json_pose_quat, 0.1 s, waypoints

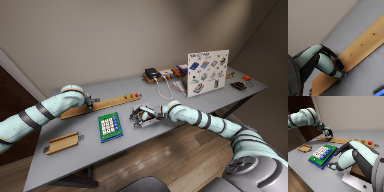R 405 -118 72, -14 81 -57, 99 17 0, 18, tips 13 18 105, 13 61 106, 5 37 62. L 618 71 23, 0 -5 -100, -100 0 0, 36, tips 13 -5 105, 13 -70 105, 6 -36 62. Base. Camera 176 -37 489, 62 -33 -71, -40 -91 8
{"right": {"position": [0.405, -0.118, 0.072], "rotation": [0.353, -0.572, -0.678, -0.298], "gripper": 0.018, "thumb": [0.013, 0.018, 0.105], "index": [0.013, 0.061, 0.106], "middle": [0.005, 0.037, 0.062]}, "left": {"position": [0.618, 0.071, 0.023], "rotation": [0.016, 0.706, -0.708, 0.017], "gripper": 0.036, "thumb": [0.013, -0.005, 0.105], "index": [0.013, -0.070, 0.105], "middle": [0.006, -0.036, 0.062]}, "base": [0.000, 0.000, 0.000]}

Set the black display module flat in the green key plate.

{"right": {"rotation": [0.350, -0.576, -0.677, -0.295], "index": [0.013, 0.060, 0.106]}, "left": {"position": [0.618, 0.071, 0.022], "gripper": 0.034, "thumb": [0.013, -0.005, 0.104], "index": [0.013, -0.068, 0.106], "middle": [0.005, -0.036, 0.062]}}
